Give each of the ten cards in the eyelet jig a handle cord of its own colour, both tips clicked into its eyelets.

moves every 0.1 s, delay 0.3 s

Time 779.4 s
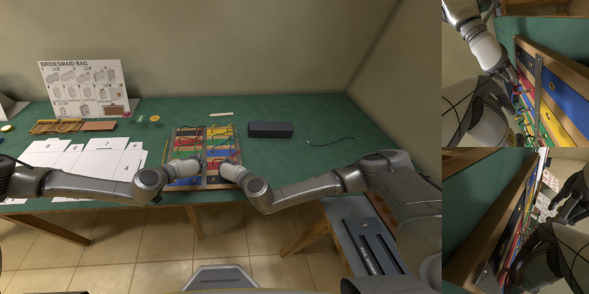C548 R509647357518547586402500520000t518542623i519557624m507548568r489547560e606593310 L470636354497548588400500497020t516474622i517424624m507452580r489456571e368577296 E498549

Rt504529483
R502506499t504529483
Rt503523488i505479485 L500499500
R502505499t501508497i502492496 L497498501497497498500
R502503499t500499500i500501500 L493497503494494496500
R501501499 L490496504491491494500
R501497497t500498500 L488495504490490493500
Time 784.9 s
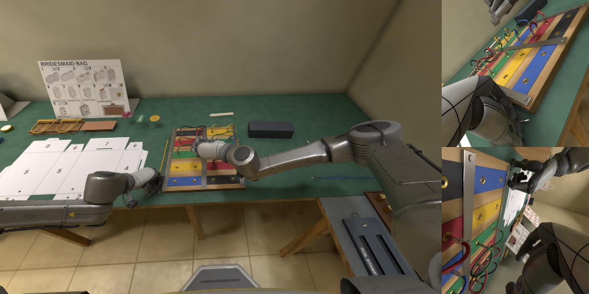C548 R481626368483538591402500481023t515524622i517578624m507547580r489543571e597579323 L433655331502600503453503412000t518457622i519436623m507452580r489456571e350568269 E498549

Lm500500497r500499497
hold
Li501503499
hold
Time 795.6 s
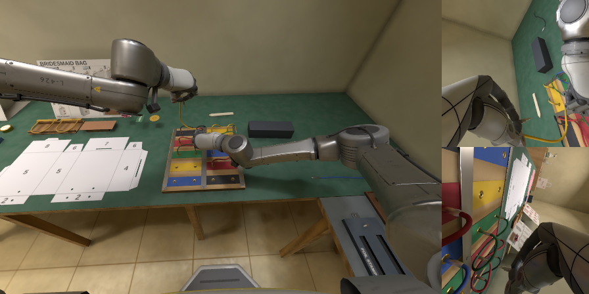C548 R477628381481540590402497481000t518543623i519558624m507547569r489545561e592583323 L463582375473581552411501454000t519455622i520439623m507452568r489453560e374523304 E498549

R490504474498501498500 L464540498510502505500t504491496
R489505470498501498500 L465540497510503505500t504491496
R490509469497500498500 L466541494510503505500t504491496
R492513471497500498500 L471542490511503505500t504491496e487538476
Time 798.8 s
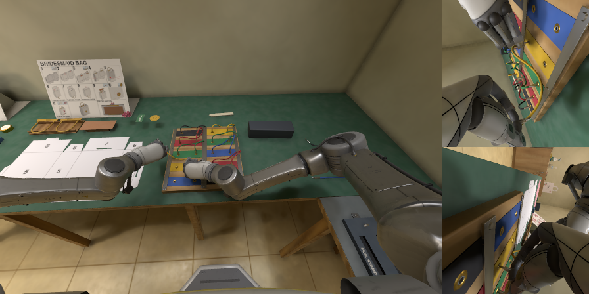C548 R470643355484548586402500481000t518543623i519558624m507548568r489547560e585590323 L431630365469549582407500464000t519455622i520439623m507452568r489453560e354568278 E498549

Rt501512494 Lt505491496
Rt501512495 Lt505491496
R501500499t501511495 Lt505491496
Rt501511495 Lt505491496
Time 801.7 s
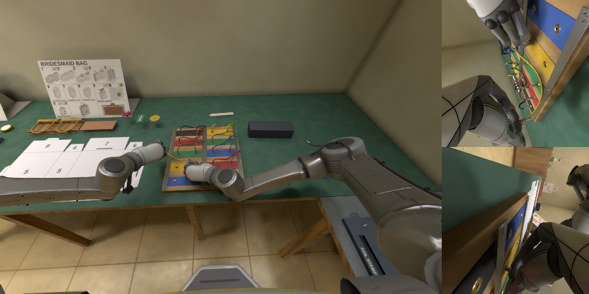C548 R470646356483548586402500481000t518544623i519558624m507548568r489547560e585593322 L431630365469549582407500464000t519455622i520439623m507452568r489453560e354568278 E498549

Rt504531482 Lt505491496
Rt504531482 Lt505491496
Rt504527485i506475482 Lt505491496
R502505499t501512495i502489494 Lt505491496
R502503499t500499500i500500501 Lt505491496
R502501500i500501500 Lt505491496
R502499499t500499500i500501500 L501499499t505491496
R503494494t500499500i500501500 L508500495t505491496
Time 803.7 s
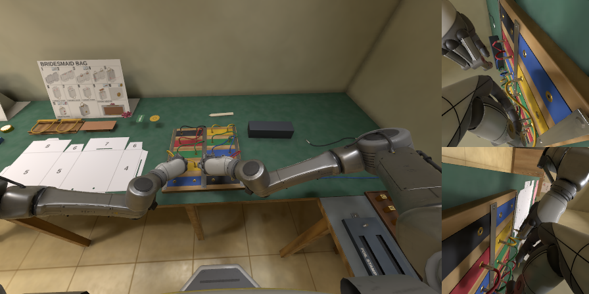C548 R489635354483549586402500481019t516525622i517576624m507547579r489544570e603582318 L450641355467548581407499463000t519455622i520439623m507452568r489453560e364585286 E498549

Lt505491496
L500500498t505491496
L500503497t505491496
L499505497t505491496
L500505498t505491496e501501501
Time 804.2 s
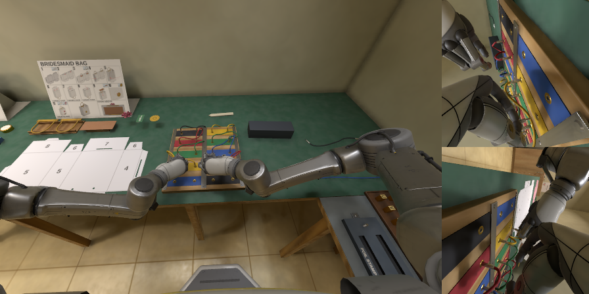C548 R489635355484548586402500481020t516525622i517576624m506547580r489544571e603582318 L450642355468549581407500463000t519455622i520439623m507452568r489453560e364585286 E498549

L500504498t505491496e501501502
L501503497t505491496e501502501
L500502496t505491496e501502499
L500502496t505491496e501502499
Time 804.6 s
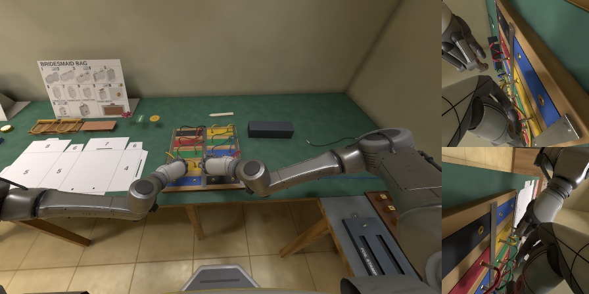C548 R489635355484548586402500481020t516525622i517576624m506547580r489544571e603582318 L450644355468548581407500463000t519455622i520439623m507452568r489453560e364586285 E498549

L500502497t505491496e500501500
Lt505491496
Lt505491496
L500500499t505491496
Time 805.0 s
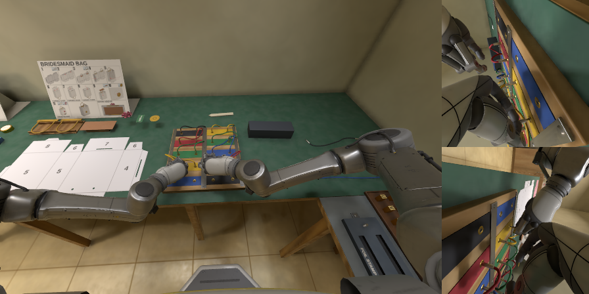C548 R489635355484548586402500481020t516525622i517576624m506547580r489544571e603582318 L450644354468548581407500463000t519455622i520439623m507452568r489453560e364586285 E498549

Lt505491496
Lt505491496
Lt505491496
Lt505485493i502513492r500501501
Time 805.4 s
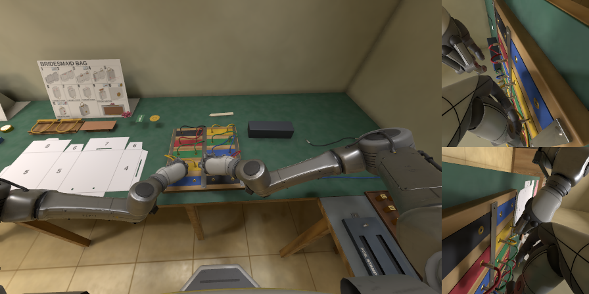C548 R489635355484548586402500481020t516525622i517576624m506547580r489544571e603581318 L450644353468548581407500463000t519455622i520439623m507452568r489453560e364586285 E498549

Lt506483492i503515491
L500501500t506482491i503516491
L500503500t506482491
L500504499t506482491r500499499
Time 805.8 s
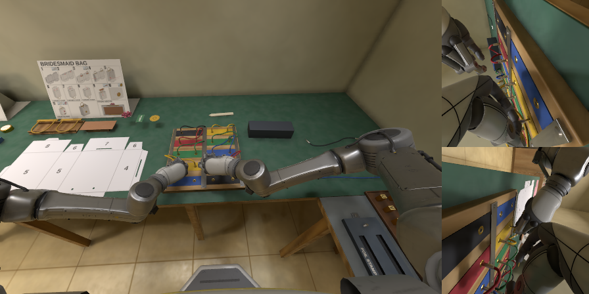C548 R489635355484548586402500481020t516525622i517576624m506547580r489544571e603581318 L450644353468548581407500463000t519455622i519440623m507452568r489453560e364586285 E498549

L500504499t506483492i502517490
L499503499t506483492i501518489
Lt506483491i502517490
L500501499t506482491i503516491
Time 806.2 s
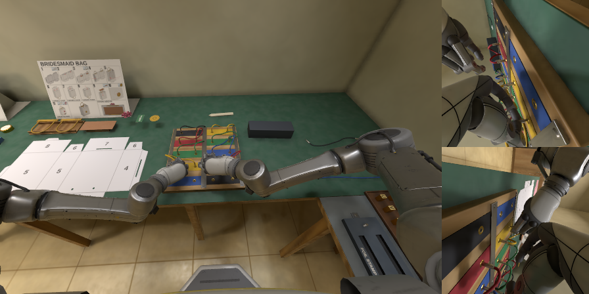C548 R489635355484548586402500481020t516525622i517576624m506547580r489544571e603581318 L450645354468548581407500463000t519454622i522439624m507452568r489453560e364587285 E498549

Lt506482491
Lt506483491
Lt507475485i503525482
Lt507473483i503527479
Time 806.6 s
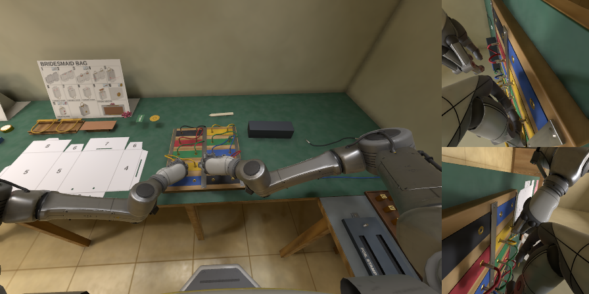C548 R489635355484548586402500481020t516525622i517576624m506547580r489544571e603582318 L449646354468548581407500463000t519454622i521439624m507452568r489453560e364587285 E498549

Lt508471482i504528479
L500501499t508471482i506527480
L501503498t508471482i506527481
L501505498t508471482
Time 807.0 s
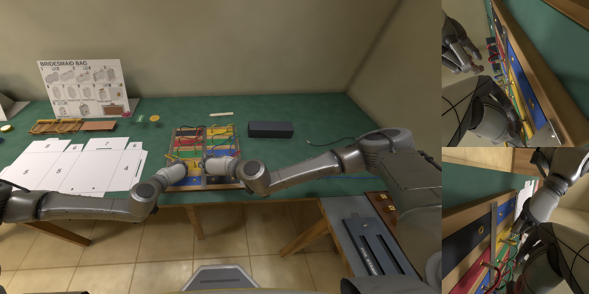C548 R489635355484549586402500481020t516525622i517576624m506547580r489544571e603581318 L449646354468548581407500463000t519454623i519440623m507452568r489453560e365587285 E498549

L501506498t508471482
L500507499t508471482
L500507499t508471481
Lt508471481
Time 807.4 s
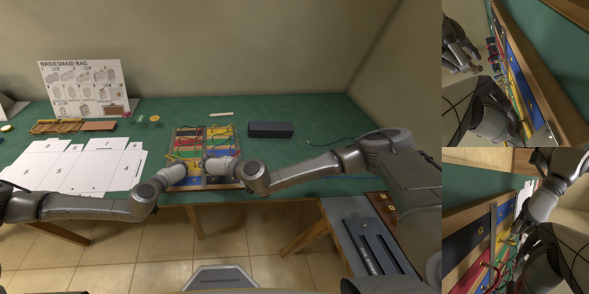C548 R489635355484548586402500481020t516525622i517576624m506547580r489544571e603582318 L449647354468548582407500463000t519454623i519440623m507452568r489453560e365588285 E498549

Lt508471481
Lt508471481
Lt508471481
Lt508470481
Lt508470482
L500506498t508471481
L500507498t508471481
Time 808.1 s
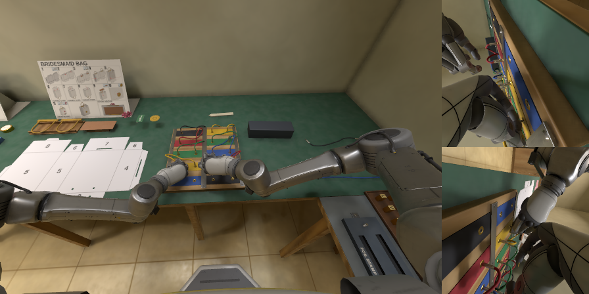C548 R489635355484548586402500481020t516525622i517576624m506547580r489544571e603582318 L449647354468548582407500463000t519454623i519440623m507452568r489453560e365588285 E498549

L500508498t508470481
Lt504471482
Lt504471482
Lt504471482
Lt504471482
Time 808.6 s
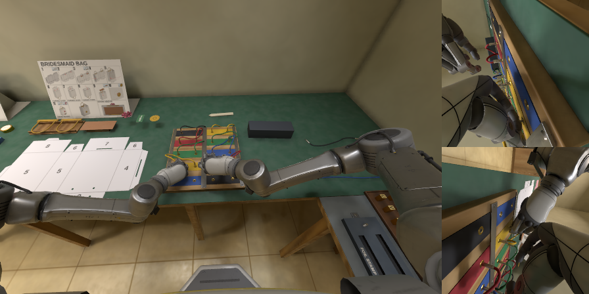C548 R489635355484548586402500481020t516525622i517576624m506547580r489544571e603582318 L449648354468548582407500463000t519454623i519440623m507452568r489453560e365589285 E498549

Lt504471482
Lt503473484i506526482
L500502498t502486493i503514493
L500500499t500501500i500501500
L500499499i499500500
Li498499500
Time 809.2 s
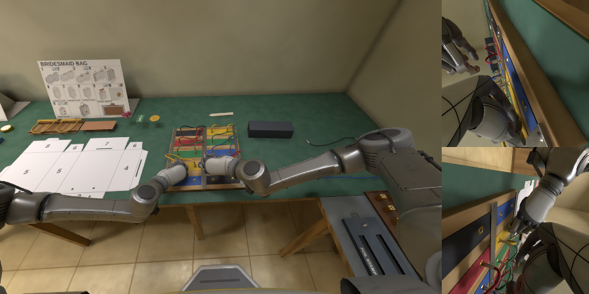C548 R489635355484548586402500481020t516525622i517576624m506547580r489544571e603582318 L449648354468548582407500463000t519454623i519440623m507452568r489453560e365589284 E498549

L500498500t500501500
L501495501t500502500i500498500
L502492501t499507500i499494500m500500501r500501501
L502491500t498511499i499491499m500501506r500502505
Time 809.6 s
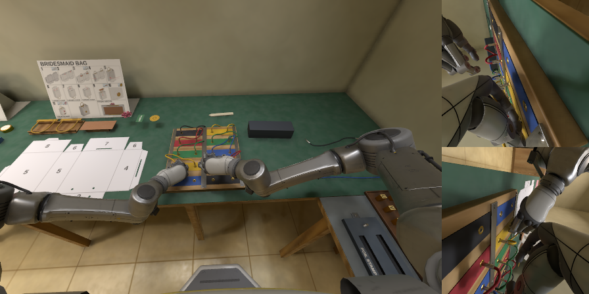C548 R489635355484548586402500481020t516525622i517576624m506547580r489544571e603581318 L449648354468549581407500463000t519456623i519438624m507452568r489453560e365588284 E498549

L502493499i499495500m500502508r500501505
L501496499t499504500i500499500m500501508r500501506
Lt500500501i500503500m499500506r500501506
Li500503500
